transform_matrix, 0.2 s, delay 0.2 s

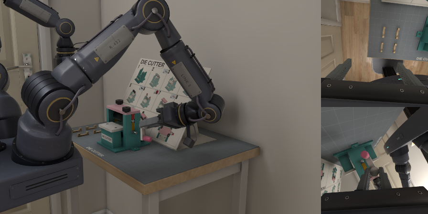R 374 -211 105, -34 88 -33, -91 -21 37, 20. L 339 198 170, 0 -1 -100, -10 -99 1, 110. Base. Camera -352 -1029 422, 67 70 -23, 72 -69 1
right matrix: -0.258 -0.906 -0.337 0.374 -0.425 -0.207 0.881 -0.211 -0.868 0.370 -0.332 0.105; gripper: 0.020
left matrix: 0.995 -0.103 -0.001 0.339 -0.103 -0.995 -0.008 0.198 -0.001 0.008 -1.000 0.170; gripper: 0.110
base: 0.000 0.000 0.000

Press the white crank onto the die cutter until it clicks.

right matrix: -0.425 -0.903 -0.057 0.381 -0.303 0.083 0.949 -0.186 -0.853 0.421 -0.309 0.065; gripper: 0.000
left matrix: 0.995 -0.103 -0.002 0.339 -0.103 -0.995 -0.007 0.198 -0.001 0.007 -1.000 0.170
